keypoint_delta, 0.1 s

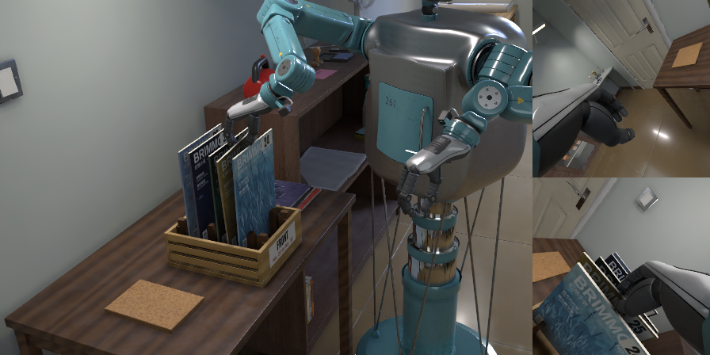R -95 527 1355, -17 98 12, -96 -19 21, 2, tips 14 40 124, 22 59 125, 4 55 125. L 243 530 1002, -15 99 -9, 85 17 50, 25, tips 15 -27 124, 22 -67 125, 4 -67 125. Base. Camera 842, -3 41 91, 100 6 0

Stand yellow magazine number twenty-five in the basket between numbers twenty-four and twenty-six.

R501499503496499499504501497t500504499i500499500m500497499 L500500500496499498504500502t500499500i500500500m500500500 B500500500
